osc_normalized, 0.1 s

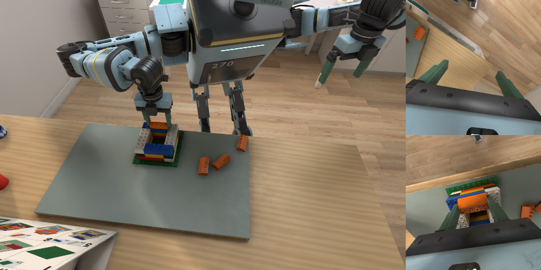R 336 -354 105, 1 0 -100, 34 94 0, 62. L 448 206 280, 0 0 -100, 0 100 0, 110. Base. Camera 889 -331 683, -61 15 -77, 24 97 0

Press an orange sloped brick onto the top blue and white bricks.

[0.000, 0.000, -0.029, 0.000, 0.000, 0.000, 0.05, 0.000, 0.000, 0.000, 0.000, 0.000, 0.000, -1.00, 0.000, 0.000, 0.000]
